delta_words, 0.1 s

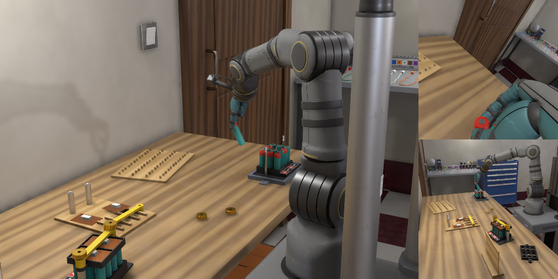R 57 392 1368, -26 96 9, 33 0 95, 5, tips 13 28 104, 13 54 105, 5 38 52. Base. Camera 573, -1 30 95, 100 3 0

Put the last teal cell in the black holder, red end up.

R right 62 down 1 away 48 tipaway 2 ccw 1 tipleft 4 close 5t501510497i501489497m500500500
